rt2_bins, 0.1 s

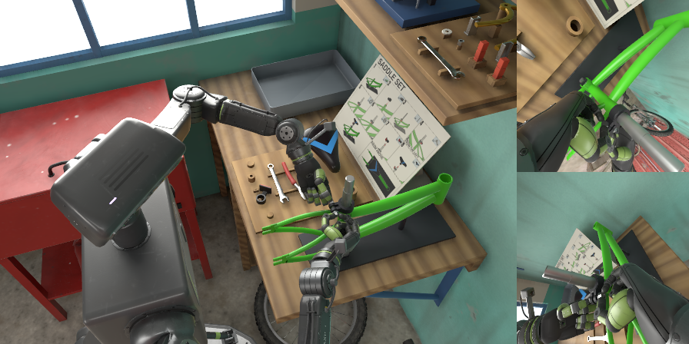R 476 112 988, 10 99 -5, 92 -11 -37, 2, tips 18 34 107, 18 59 108, 7 43 74, -10 40 66, -21 39 60. L 475 140 989, 1 -99 -11, -33 -11 94, 2, tips 18 -34 106, 18 -57 108, 6 -44 68, -10 -42 60, -21 -41 55. Base. Camera 153 -462 1898, 14 64 -75, 96 -28 -5

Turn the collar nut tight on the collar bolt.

0 128 128 128 128 161 128 255 128 130 127 129 126 127 128 128 126 128 128 127 128 128 126 128 128 128 128 128 128 255 128 128 128 128 128 128 128 128 128 128 128 128 128 128 128 128 128 128
